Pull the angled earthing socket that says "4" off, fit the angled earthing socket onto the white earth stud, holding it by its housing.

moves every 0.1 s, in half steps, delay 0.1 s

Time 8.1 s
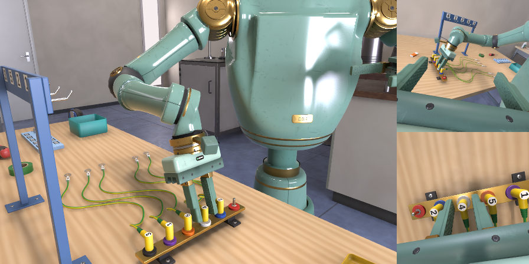C516 R505577377520595476424500435030e456523452 L593515409401507487486492599110e701522465

R500480503e498498501
R498460501
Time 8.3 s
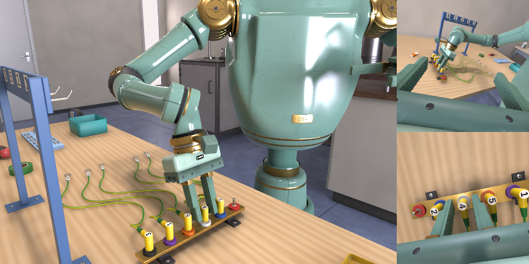C516 R505576377520595476424500435030e456523452 L593515409401507487486492599110e701522465

R496436505
R493418508
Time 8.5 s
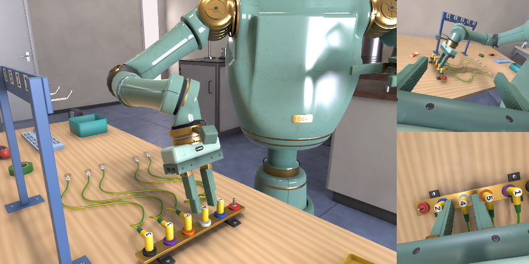C516 R505569378520595476424500435030e454520451 L593515409401507487486492599110e701522465

R491412511
R489414513
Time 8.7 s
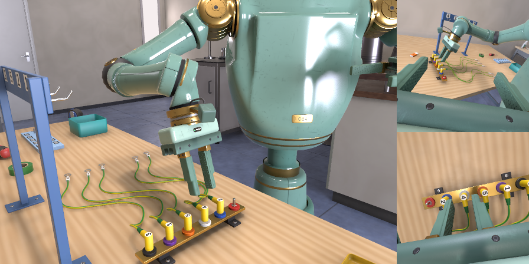C516 R504559379520595475424499435030e451515451 L593515409401507487486492599110e701522465

R491428511
R493444510
